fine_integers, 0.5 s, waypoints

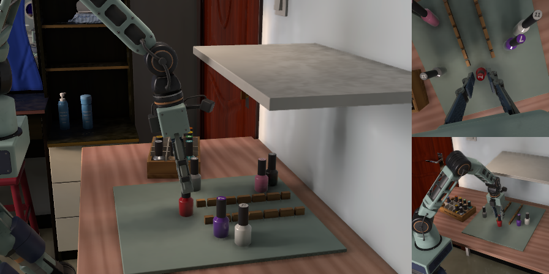R 473 -208 94, 18 -1 -98, -6 -100 0, 35. Base. Camera 290 -1277 536, 20 93 -30, 98 -21 0
47346,-20836,9410,31191,-999,2761,3524,0,0,0

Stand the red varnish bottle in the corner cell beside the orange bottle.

47340,-20825,9454,31190,-991,2755,1524,-1,-2,-1
